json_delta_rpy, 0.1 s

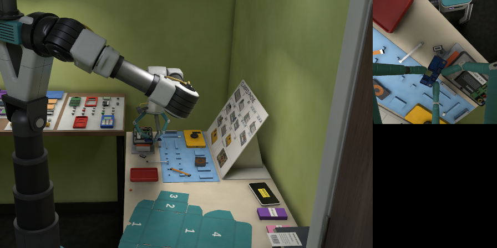R 444 -211 845, -3 1 -100, 62 78 -1, 31, tips 0 -25 167, 16 12 166, -16 13 166. Base. Camera -912 -1261 1677, 77 50 -39, 56 -82 4

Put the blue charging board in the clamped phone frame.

{"arm": {"position": {"x": 1.7, "y": 8.9, "z": 0.5}, "rotation": {"roll": -0.1, "pitch": -0.1, "yaw": -1.8}, "grip": 0.09}}
